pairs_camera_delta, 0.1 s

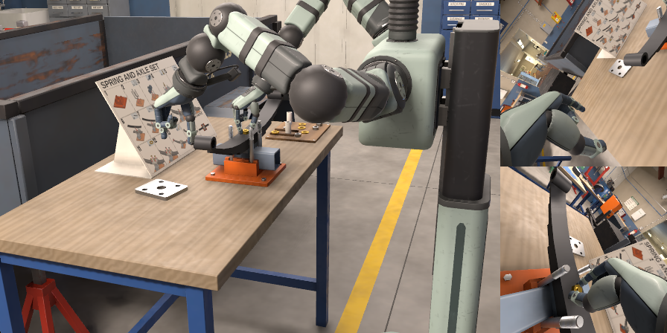R -13 -100 1640, 1 95 32, -97 9 -24, 4, tips 15 27 104, 13 50 106, 5 36 55, -8 34 49. L -146 -60 1209, 3 94 34, 81 18 -56, 39, tips 12 -4 104, 12 -75 106, 5 -36 62, -8 -33 55. Base. Camera 1388, -3 -94 -34

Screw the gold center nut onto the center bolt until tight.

R: position x=+1 y=+1 z=+1 rotation rx=+1.6 ry=+24.5 rz=+8.6 grip=-4 thumb thumb_x=+2 thumb_y=+18 thumb_z=-6 index index_x=+3 index_y=-19 index_z=-7 middle middle_x=+0 middle_y=+0 middle_z=-1 ring ring_x=+0 ring_y=+1 ring_z=-1 | L: position x=+0 y=+0 z=+0 rotation rx=-0.1 ry=+0.0 rz=+0.1 grip=+1 thumb thumb_x=+0 thumb_y=+0 thumb_z=+0 middle middle_x=+0 middle_y=+0 middle_z=+0 ring ring_x=+0 ring_y=+0 ring_z=+0 | base forward=+0 left=+0 turn_left=+0.0
